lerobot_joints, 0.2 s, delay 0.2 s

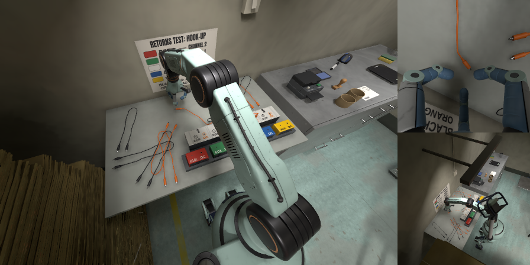R joints -11 51 53 -2 68 -88, 635 129 931, 0 0 -100, -17 99 0, 40, tips 0 -28 133, 24 14 133, -24 14 133. Torso joints 268. Base. Camera 39 189 1503, 51 -17 -85, -31 -95 0
{"j1.pos": -11.3, "j2.pos": 50.5, "j3.pos": 53.2, "j4.pos": -1.8, "j5.pos": 68.0, "j6.pos": -87.8, "grip.pos": 28, "thumb_x.pos": 0.0, "thumb_y.pos": -28.5, "thumb_z.pos": 132.7, "index_x.pos": 24.2, "index_y.pos": 14.3, "index_z.pos": 132.6, "middle_x.pos": -24.0, "middle_y.pos": 14.1, "middle_z.pos": 132.8, "t1.pos": 268.3, "forward.pos": 0.0, "left.pos": 0.0, "turn_left.pos": 0.0}

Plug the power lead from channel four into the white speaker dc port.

{"j1.pos": -10.5, "j2.pos": 51.0, "j3.pos": 56.3, "j4.pos": -1.7, "j5.pos": 64.3, "j6.pos": -88.5, "grip.pos": 21, "thumb_x.pos": 0.0, "thumb_y.pos": -22.6, "thumb_z.pos": 132.7, "index_x.pos": 20.2, "index_y.pos": 11.3, "index_z.pos": 132.6, "middle_x.pos": -18.4, "middle_y.pos": 10.7, "middle_z.pos": 132.8, "t1.pos": 268.3, "forward.pos": 0.0, "left.pos": -0.2, "turn_left.pos": 0.0}
